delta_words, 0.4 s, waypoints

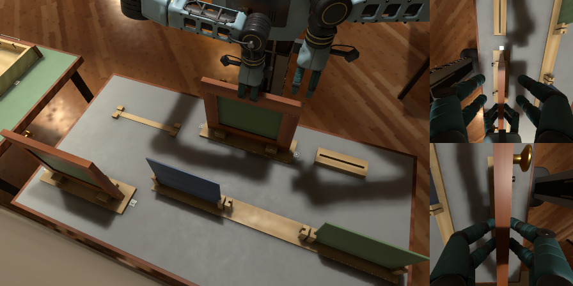R 68 645 558, 0 100 2, 37 -2 93, 12, tips 19 -12 130, 19 16 131, -19 15 131, -19 -13 130. L 201 548 506, 0 100 0, -37 0 -93, 48, tips 18 32 131, 19 -32 131, -19 -32 132, -19 32 131. Base. Camera 910, -5 85 52, 100 6 0

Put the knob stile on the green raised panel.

R down 2 close 12t500532479i500454462m500455463r500542466 L left 1 tipaway 0 open 1t500500500i500500500m500499500r500500500
